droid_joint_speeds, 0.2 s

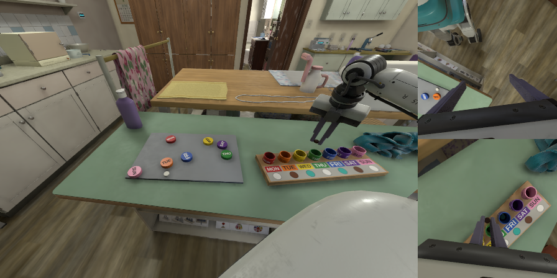R joints 96 109 -83 107 -99 100 75, 273 -617 1016, 4 -19 -98, -98 -19 -1, 16. L joints 129 55 -95 104 120 -110 54, 380 269 1183, 0 0 -100, 0 100 0, 128. Torso joints 384. Head -32 40. Camera 142 -44 1363, 65 -40 -64, -52 -85 0

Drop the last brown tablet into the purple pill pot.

[-0.03, 0.41, 0.06, -0.25, -0.08, -0.05, -0.43, 0.88, 0.01, -0.01, 0.00, -0.01, 0.01, -0.01, 0.00, 0.00, -0.005, 0.00, 0.00]
